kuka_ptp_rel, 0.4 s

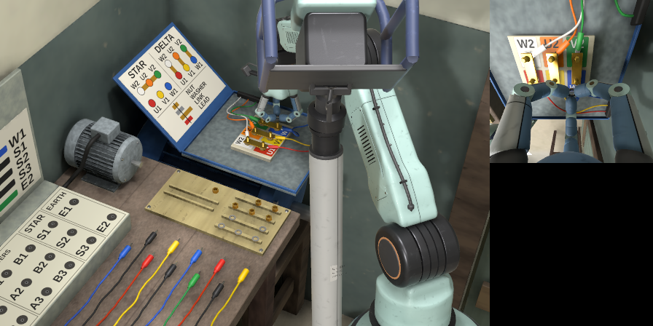R joints 0 35 74 1 60 79, 578 7 55, 1 1 -100, 19 -98 -1, 10, tips 0 -12 132, 11 7 133, -12 7 132. Torso joints 166. Base. Camera -847 685 1344, 68 -28 -67, -37 -93 2

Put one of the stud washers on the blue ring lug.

PTP_REL {A1 0.38, A2 1.80, A3 -0.85, A4 0.10, A5 -0.95, A6 -0.43}
GRIP(0.0)
